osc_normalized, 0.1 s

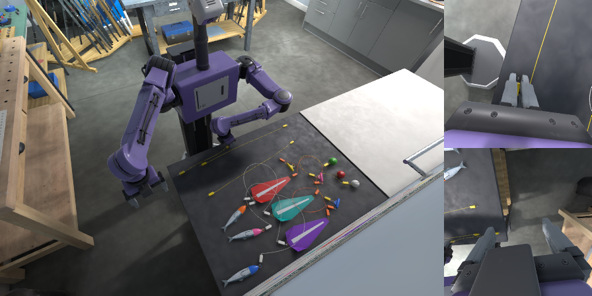R 488 -468 274, 0 0 -100, 0 -100 0, 94. L 305 2 21, -1 34 -94, 100 2 0, 11. Base. Camera 857 -427 934, -49 33 -81, 55 83 1

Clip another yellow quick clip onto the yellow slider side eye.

[0.000, 0.000, 0.000, 0.000, 0.000, 0.000, -1.00, 0.029, 0.049, 0.068, 0.000, 0.000, -0.062, 1.00, 0.000, 0.000, 0.000]
